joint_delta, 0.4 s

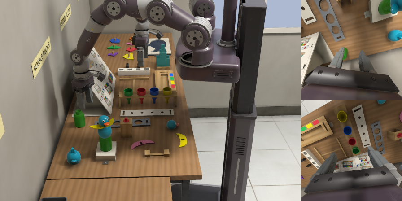R joints -14 18 29 122 0 11 14, 328 -123 252, 0 0 -100, 0 100 0, 94. L joints -4 60 15 73 0 33 -13, 530 160 156, -2 0 -100, 29 96 0, 46. Torso joints 858. Base. Camera 2 1541 963, 15 -86 -48, -99 -16 -1

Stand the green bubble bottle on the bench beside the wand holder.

R500500500501501500499500 L457688421288506598491500 B500500500
